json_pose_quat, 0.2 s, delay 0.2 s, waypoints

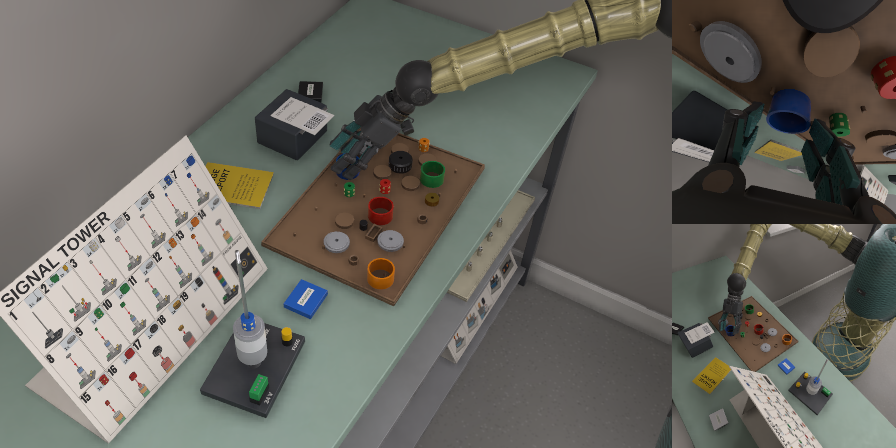R 934 -233 49, 49 36 -79, -58 82 1, 62. Base. Camera 307 757 1122, 37 -57 -74, -84 -54 0
{"arm": {"position": [0.934, -0.233, 0.049], "rotation": [0.305, -0.286, 0.903, 0.100], "gripper": 0.062}, "base": [0.000, 0.000, 0.000]}

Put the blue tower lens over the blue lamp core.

{"arm": {"rotation": [0.307, -0.280, 0.904, 0.097], "gripper": 0.039}, "base": [0.001, 0.000, 0.000]}
